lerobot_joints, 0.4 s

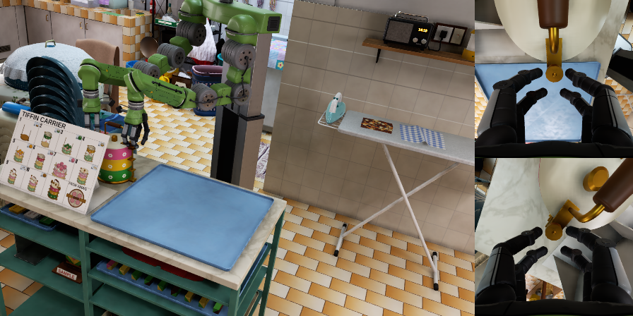R joints -20 57 2 49 127 139 77, 650 15 1006, 0 0 -100, 34 94 0, 36, tips 18 -25 147, 18 27 146, -18 19 145, -18 -19 145. L joints -2 -5 80 38 119 149 150, 535 184 1005, 0 0 -100, -87 -49 0, 35, tips 19 25 147, 18 -26 147, -18 -19 145, -18 19 145. Torso joints 759. Base. Camera 1157 1605 1761, -56 -69 -46, -81 58 11
{"right_j1.pos": -20.5, "right_j2.pos": 57.1, "right_j3.pos": 1.7, "right_j4.pos": 49.5, "right_j5.pos": 127.2, "right_j6.pos": 138.5, "right_j7.pos": 77.5, "right_grip.pos": 28, "right_thumb_x.pos": 18.2, "right_thumb_y.pos": -25.2, "right_thumb_z.pos": 146.6, "right_index_x.pos": 18.4, "right_index_y.pos": 26.7, "right_index_z.pos": 146.2, "right_middle_x.pos": -18.4, "right_middle_y.pos": 18.9, "right_middle_z.pos": 145.1, "right_ring_x.pos": -18.4, "right_ring_y.pos": -18.9, "right_ring_z.pos": 145.2, "left_j1.pos": -1.9, "left_j2.pos": -5.1, "left_j3.pos": 80.5, "left_j4.pos": 38.1, "left_j5.pos": 118.6, "left_j6.pos": 149.5, "left_j7.pos": 150.0, "left_grip.pos": 28, "left_thumb_x.pos": 18.9, "left_thumb_y.pos": 25.0, "left_thumb_z.pos": 146.9, "left_index_x.pos": 18.4, "left_index_y.pos": -25.7, "left_index_z.pos": 146.8, "left_middle_x.pos": -18.4, "left_middle_y.pos": -18.6, "left_middle_z.pos": 145.4, "left_ring_x.pos": -18.4, "left_ring_y.pos": 18.8, "left_ring_z.pos": 145.4, "t1.pos": 758.8, "forward.pos": 0.0, "left.pos": 0.0, "turn_left.pos": 0.0}

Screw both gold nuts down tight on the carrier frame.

{"right_j1.pos": -21.1, "right_j2.pos": 57.9, "right_j3.pos": 2.3, "right_j4.pos": 47.5, "right_j5.pos": 128.0, "right_j6.pos": 137.1, "right_j7.pos": 59.9, "right_grip.pos": 8, "right_thumb_x.pos": 18.7, "right_thumb_y.pos": -17.5, "right_thumb_z.pos": 145.7, "right_index_x.pos": 18.4, "right_index_y.pos": 14.6, "right_index_z.pos": 145.4, "right_middle_x.pos": -18.4, "right_middle_y.pos": 13.0, "right_middle_z.pos": 145.2, "right_ring_x.pos": -18.4, "right_ring_y.pos": -13.2, "right_ring_z.pos": 145.2, "left_j1.pos": -2.4, "left_j2.pos": -5.7, "left_j3.pos": 78.8, "left_j4.pos": 42.0, "left_j5.pos": 115.3, "left_j6.pos": 153.5, "left_j7.pos": 166.6, "left_grip.pos": 8, "left_thumb_x.pos": 18.2, "left_thumb_y.pos": 16.4, "left_thumb_z.pos": 146.0, "left_index_x.pos": 18.4, "left_index_y.pos": -16.8, "left_index_z.pos": 145.4, "left_middle_x.pos": -18.4, "left_middle_y.pos": -13.0, "left_middle_z.pos": 145.0, "left_ring_x.pos": -18.4, "left_ring_y.pos": 13.4, "left_ring_z.pos": 145.2, "t1.pos": 756.6, "forward.pos": 0.1, "left.pos": -0.1, "turn_left.pos": 0.0}
